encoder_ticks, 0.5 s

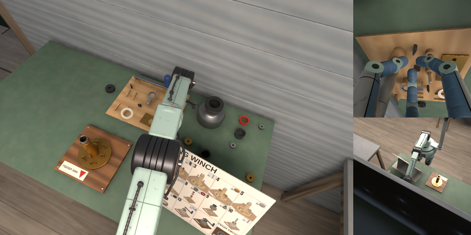R joints -12 66 40 8 59 -136, 705 182 74, 13 16 -98, -81 59 -1, 16, tips 0 -16 147, 14 8 146, -14 8 146. Torso joints 303. Base. Camera 209 -19 867, 48 18 -86, 40 -91 4
1916,2796,2508,2134,2718,503,16,0,-16,147,14,8,146,-14,8,146,303,0,0,2048

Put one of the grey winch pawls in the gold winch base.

1920,2819,2473,2151,2741,642,16,0,-16,147,14,8,147,-14,8,147,303,0,0,2048
